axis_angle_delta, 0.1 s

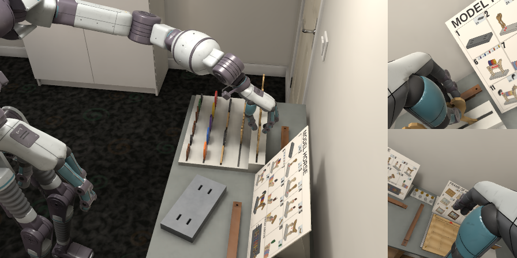R 600 -479 532, 1 0 -100, 100 0 1, 119, tips 21 -14 152, 30 130 154, 6 130 155. L 892 259 162, 4 0 -100, -99 -15 -4, 17, tips 21 -39 153, 34 -75 155, 9 -77 154. Base. Camera 1032 -919 1152, -24 72 -65, 95 30 -2

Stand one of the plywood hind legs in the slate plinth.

right position: 0.0 0.0 0.0; thumb: 0.0 0.0 0.0; index: 0.0 0.0 0.0
left position: 0.0 0.0 0.1; rotation: -0.90 -0.38 0.23 0.1; gripper: 0.9; thumb: 0.0 -0.3 0.0; index: 0.0 0.6 0.0; middle: 0.0 0.5 0.0
base: 0.0 0.0 0.0
